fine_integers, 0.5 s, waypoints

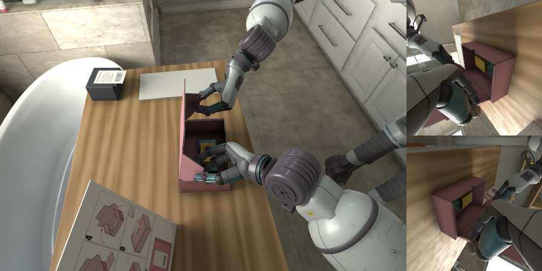R 748 -143 144, 87 -16 -47, 6 97 -22, 2, tips 21 44 152, 30 64 153, 6 67 152. L 775 101 144, 89 -3 -46, 16 96 23, 3, tips 22 -45 151, 30 -67 153, 6 -71 152. Base. Camera 798 406 723, -7 -59 -81, -99 14 -2
74754,-14340,14355,-732,20648,-2671,161,2085,4355,15215,2994,6410,15346,561,6701,15240,77517,10069,14359,3079,20334,1416,305,2183,-4544,15147,3015,-6690,15278,573,-7088,15240,0,0,0

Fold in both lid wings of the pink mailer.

74242,-12220,13603,3592,20051,-3201,0,2204,5364,14913,2894,5510,15046,562,6627,15198,76571,7824,13917,-1383,20296,1958,0,2207,-5197,14955,2987,-6198,15096,576,-7042,15177,-11,1,0
